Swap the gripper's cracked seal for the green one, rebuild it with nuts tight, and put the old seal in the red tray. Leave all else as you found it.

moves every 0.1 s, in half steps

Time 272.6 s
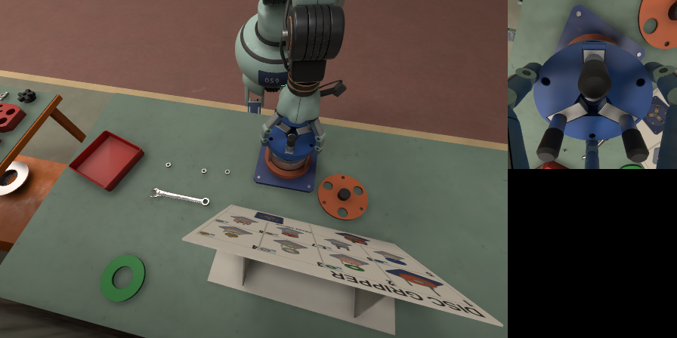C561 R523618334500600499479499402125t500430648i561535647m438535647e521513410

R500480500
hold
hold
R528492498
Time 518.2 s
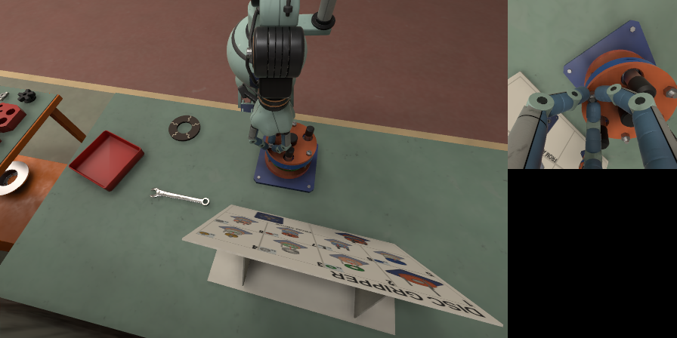C561 R509623330500600499597500524010t500488646i511505646m489508646e511515404

R501500498500604500500
R500500500500604500500
R500500500500606500500i494499498m503495498
R500500500500606500500
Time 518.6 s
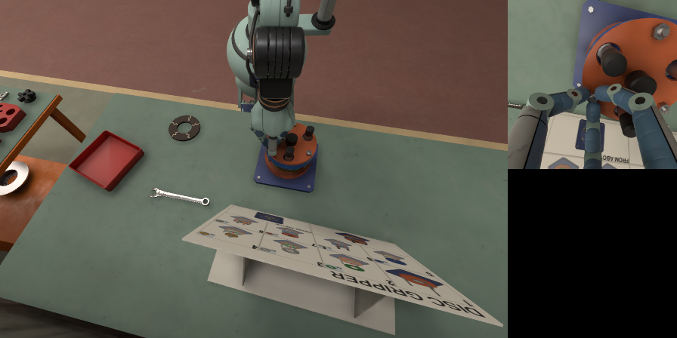C561 R509623330500600499580500440010t500487646i511506646m489507646e511515404

R500500500500604500500
R500500500500604500500
R498500499500604500500
R498500499500604500500
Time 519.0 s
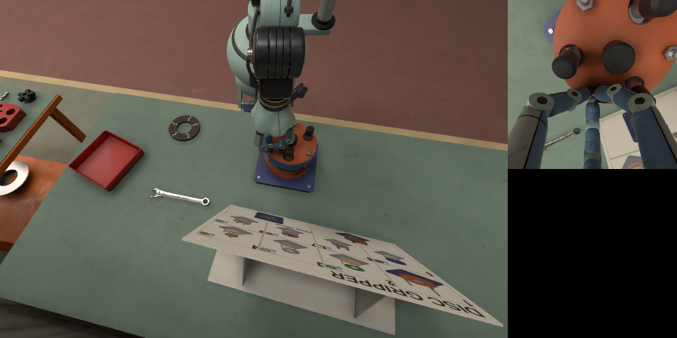C561 R509623329500600499515499401009t500487646i511506646m489507646e511515404

R500500500500604500500
R500500500500604500500
R498500499500604500500
R498500499500604500500
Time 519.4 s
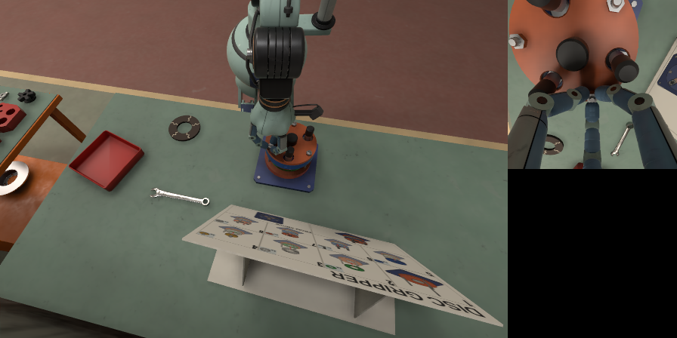C561 R509623329500600499441499419009t500487646i511506646m489506646e511515404

R500500500500604500500
R500500500500606500500
R500500500500604500500
R500500500500604500500
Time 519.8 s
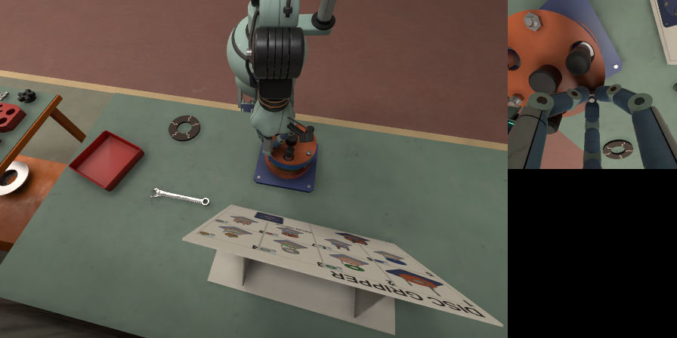C561 R509623329500600499403500475009t500487646i511506646m489506646e511515404

R500500500500604500500
R500500500500604500500
R500500500500606500500
R500500500499606502500
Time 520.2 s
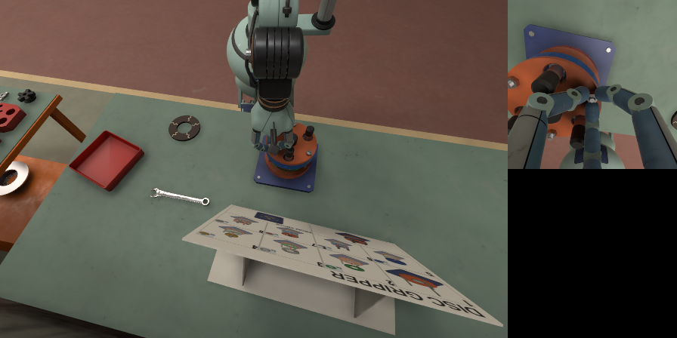C561 R509623329500600499414501551009t500487646i511506646m489506646e511515404

R500500500499602502500
R500500500500604500500
R500500500500598500500t500503499i496499498m503497498
R500500500500560500500t500501500i499500500m501499500
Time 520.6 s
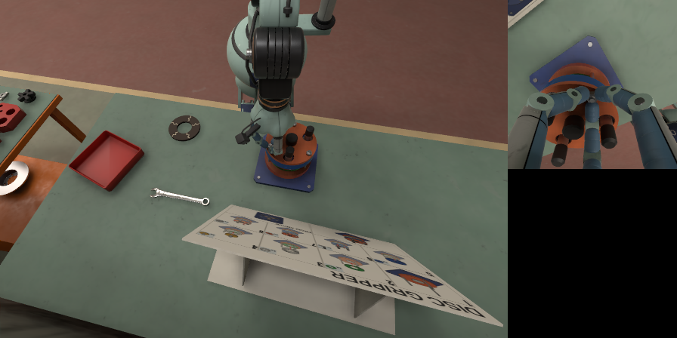C561 R509623329500600499478501598010t500487646i511506646m488506646e511515404

Rt500499500i501501500m499501500
R500500500500504500500t500497500i503501500m498501500
hold
hold
Rt500499500i501501500
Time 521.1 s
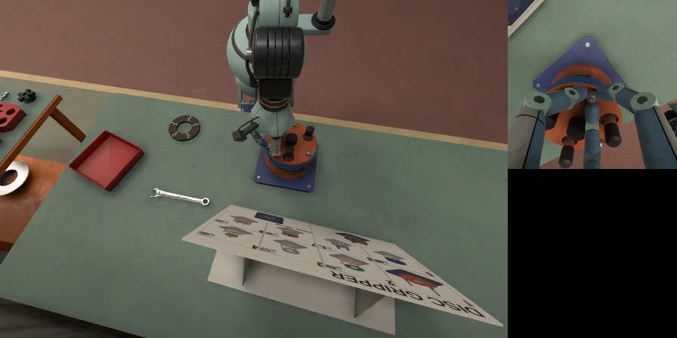C561 R509623329500600499483501599015t500484646i514507646m487508646e511515404

Rt500499500i501502500m499501500
hold
Rt500499500m499501500
Rm499501501
R500498500500492500500
R500498500500456500500i501500500
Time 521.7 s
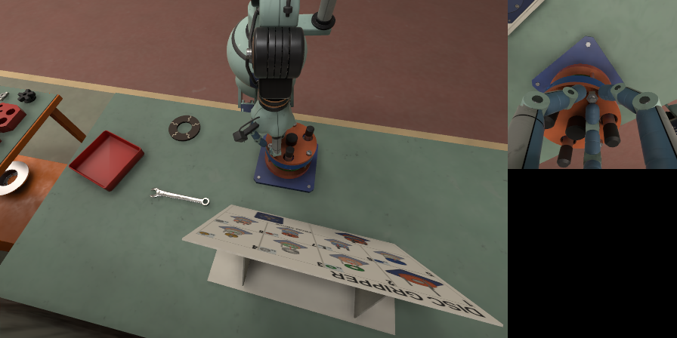C561 R509623329500600499476501597018t500483646i515509646m485509647e511515404

R500496500500418500500
R500498500500400500500
R500500500500396500500
R499502502500396500500m499502500
